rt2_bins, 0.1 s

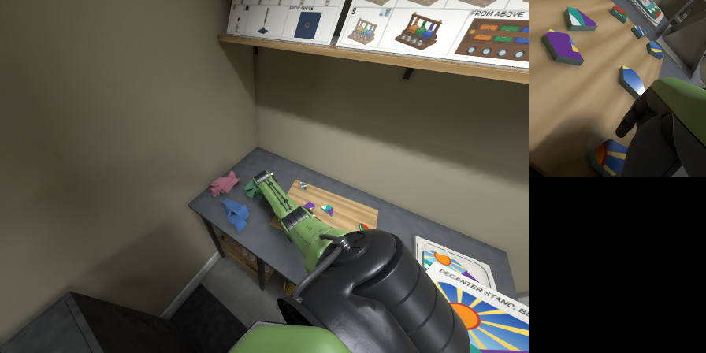R 426 -431 47, -5 11 -99, -91 -42 0, 31, tips 15 15 124, 15 79 126, 6 44 74, -10 40 66. Base. Head -40 45. Camera 126 -73 792, 54 -44 -72, -64 -77 0

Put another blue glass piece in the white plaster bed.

0 126 128 126 128 128 128 172 128 128 128 128 128 128 128 128 128 128 128 128 128 128 128 128 128
